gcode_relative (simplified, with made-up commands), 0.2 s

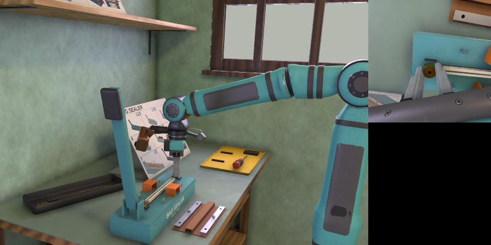R 538 125 886, 0 0 -100, -61 79 0, 22. Camera -184 1004 1305, 61 -77 -21, -78 -63 3

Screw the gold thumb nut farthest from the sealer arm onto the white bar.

G91 G1 X-0.3 Y0.3 Z-0.1 A0.2 B-0.1 C-23.8 S0.0
